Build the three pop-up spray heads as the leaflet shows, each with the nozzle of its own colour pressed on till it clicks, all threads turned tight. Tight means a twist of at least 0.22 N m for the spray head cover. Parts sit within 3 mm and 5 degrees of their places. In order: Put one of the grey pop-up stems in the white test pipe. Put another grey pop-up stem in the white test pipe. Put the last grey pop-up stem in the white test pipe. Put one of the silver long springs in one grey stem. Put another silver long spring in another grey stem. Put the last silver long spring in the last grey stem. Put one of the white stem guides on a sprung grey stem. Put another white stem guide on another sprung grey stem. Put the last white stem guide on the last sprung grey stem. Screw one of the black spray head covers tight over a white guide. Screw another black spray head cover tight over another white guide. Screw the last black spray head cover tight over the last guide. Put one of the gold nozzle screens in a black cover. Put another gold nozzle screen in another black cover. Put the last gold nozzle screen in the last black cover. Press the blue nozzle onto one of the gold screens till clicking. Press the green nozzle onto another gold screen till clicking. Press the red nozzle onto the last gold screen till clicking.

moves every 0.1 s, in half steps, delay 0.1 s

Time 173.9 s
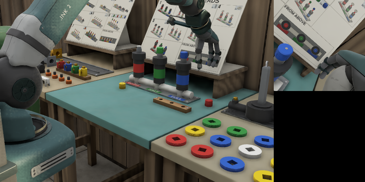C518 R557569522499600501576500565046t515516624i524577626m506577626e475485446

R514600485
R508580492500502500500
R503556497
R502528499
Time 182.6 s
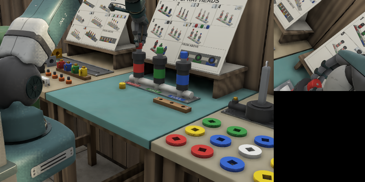C518 R499560580497600503543499590016t514529624i525557625m507561625e459496470

Rt503521493i497489496m499489495
Rt500499500i500501500m500500501
R502506501t500498500i500502500m500502500
R500502500t500497500i500504500m500505500
R499486498t501491499i500514499m500512499
R494464492t501483500i501522499m499521499
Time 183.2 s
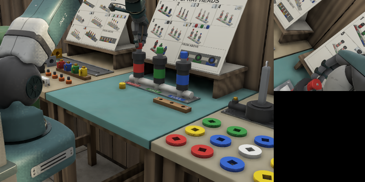C518 R499560581497600503543499590021t514525624i526560626m507564625e459496470

R474452473501496498500t501488500i499518500m499514500
R451454452499492498500t501495500i498509500m499506500
R436456438497490497500t501501500
R433460433497488497500
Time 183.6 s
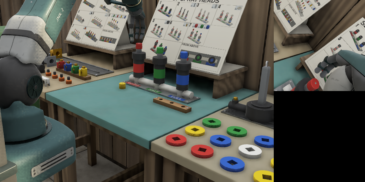C518 R494552575498600502540499592053t515512624i525580625m506581625e455489464

R435468433497488497500
R436474438497488497500
R449486451498492499500
R465496468498494499500
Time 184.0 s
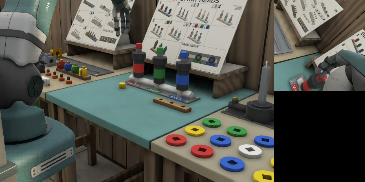C518 R481545562500600501532499595051t515514624i524580625m506580625e448477450

R483500485
hold
R498500499
hold
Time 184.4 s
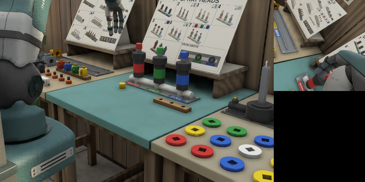C518 R476544558500600500530500596051t515514624i524580625m506580625e445475446

hold
hold
hold
hold
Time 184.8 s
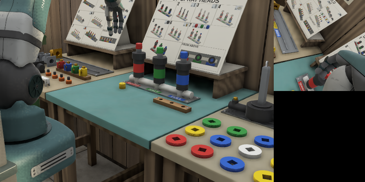C518 R476545558500600500530500596051t515514624i524580625m506580625e445475446

hold
hold
hold
hold
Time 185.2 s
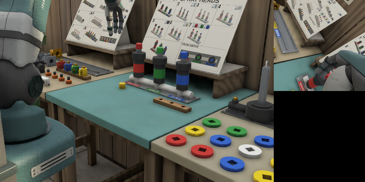C518 R476545558500600500530500596051t515514624i524580625m506580625e445475446

done
